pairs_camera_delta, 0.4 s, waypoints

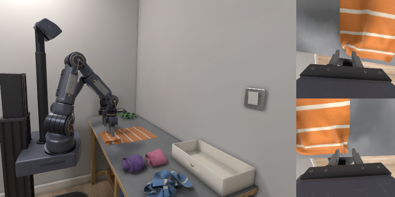R -240 231 1120, -4 99 14, 48 14 -87, 40. L -338 198 1319, -4 99 15, 52 15 -84, 39. Base. Camera 1231, 4 -99 -14

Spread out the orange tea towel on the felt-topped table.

R: position x=-23 y=+36 z=+12 rotation rx=-0.1 ry=+2.0 rz=+0.3 | L: position x=-12 y=+41 z=-16 rotation rx=+0.2 ry=-6.1 rz=-0.8 | base forward=+1 left=+0 turn_left=+0.0
